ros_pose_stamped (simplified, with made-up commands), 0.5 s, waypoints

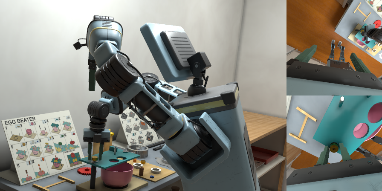R 493 -91 982, 0 0 -100, -89 -46 0, 34. L 406 161 1332, 0 0 -100, 0 -100 0, 110. Base. Camera -104 1510 1544, 24 -96 -16, -96 -26 9
right_pose: {position: {x: 0.4931, y: -0.0911, z: 0.9816}, orientation: {x: -0.855, y: 0.518, z: -0.001, w: 0.000}}
right_gripper: {position: 0.0343}
left_pose: {position: {x: 0.4061, y: 0.1606, z: 1.3324}, orientation: {x: 1.000, y: 0.000, z: 0.001, w: 0.000}}
left_gripper: {position: 0.1100}
base: {forward: 0.0000, left: 0.0000, turn_left: 0.000}

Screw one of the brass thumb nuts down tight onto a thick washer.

right_pose: {position: {x: 0.4932, y: -0.0907, z: 0.9800}, orientation: {x: -0.999, y: -0.034, z: -0.001, w: 0.001}}
left_pose: {position: {x: 0.4059, y: 0.1606, z: 1.3323}, orientation: {x: 1.000, y: 0.000, z: 0.000, w: 0.000}}
base: {forward: 0.0001, left: 0.0000, turn_left: 0.000}
